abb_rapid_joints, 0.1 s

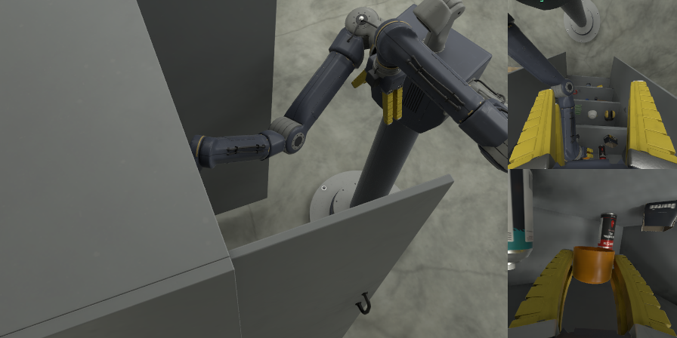R joints 69 -9 18 61 10 -65 3, 977 -220 1250, 95 3 -30, -3 100 0, 63. L joints 136 21 -81 100 -89 130 -151, 364 38 1448, 0 0 -100, 22 97 0, 110. Camera 1181 417 2621, -33 -34 -88, -72 70 0
T_ROB_R: MoveAbsJ [68.7,-9.5,17.5,61.1,10.1,-64.7,3.1], vmax, fine, tool0;
T_ROB_R: g_MoveTo 62.6;
T_ROB_L: MoveAbsJ [135.6,20.9,-81.4,100.1,-89.2,130.1,-151.4], vmax, fine, tool0;
T_ROB_L: g_MoveTo 110.1;

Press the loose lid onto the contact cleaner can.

T_ROB_R: MoveAbsJ [72.2,-8.1,18.5,60.0,9.3,-67.3,4.7], vmax, fine, tool0;
T_ROB_R: g_MoveTo 53.4;
